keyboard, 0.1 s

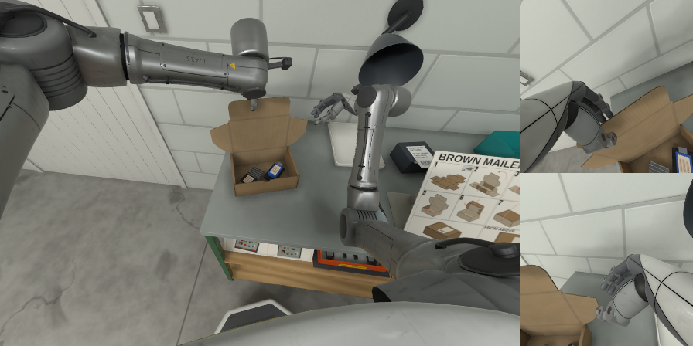R 201 440 605, -68 73 6, 9 0 100, 30, tips 15 28 134, 26 73 135, 7 74 135, -11 44 72. L -23 371 587, 0 100 1, 15 1 -99, 26, tips 15 -29 134, 26 -71 136, 7 -72 135, -11 -43 72. Base. Head -13 51. Camera 1441, 0 78 63, 100 0 0

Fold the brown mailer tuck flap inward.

R> x1 L> x8 index 0 2 0 middle 0 2 0
